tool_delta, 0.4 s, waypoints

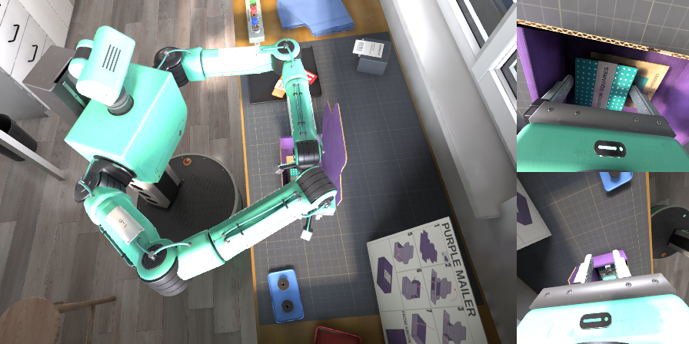R 72 880 272, -1 100 1, -100 -1 6, 38. L 78 1074 459, 0 100 0, -3 0 100, 110. Base. Camera 1101, -7 90 42, 100 8 0

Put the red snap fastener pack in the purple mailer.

R500500500500500500500 L500500479 B500500500
